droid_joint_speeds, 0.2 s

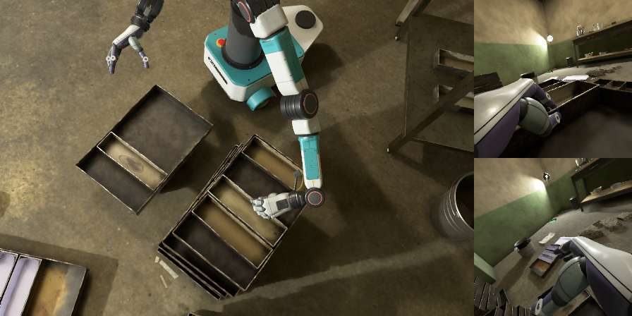R joints 37 18 -42 136 -3 -67 100, 546 64 590, 31 85 -44, 93 -36 -4, 93, tips 15 -10 122, 21 103 119, 4 105 123, -13 105 119, -28 101 98. L joints 16 50 28 28 -53 82 93, 376 623 330, 35 -50 -79, -92 -3 -39, 0, tips 17 -44 120, 22 -58 122, 5 -51 122, -12 -51 120, -27 -53 106. Torso joints 21. Camera 766 830 1773, -27 -25 -93, -83 55 10

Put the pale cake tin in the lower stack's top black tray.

[0.00, 0.00, 0.00, 0.00, 0.00, 0.00, 0.00, 0.00, 0.000, 0.000, 0.000, 0.000, 0.000, 0.000, 0.000, 0.000, 0.000, 0.000, 0.000, 0.000, 0.000, 0.000, 0.000, 0.62, 0.10, -0.29, -0.77, -0.17, 0.22, -0.30, 1.00, 0.000, 0.000, 0.000, 0.000, 0.000, 0.000, 0.000, 0.000, 0.000, 0.000, 0.000, 0.000, 0.000, 0.000, 0.000, 0.000]
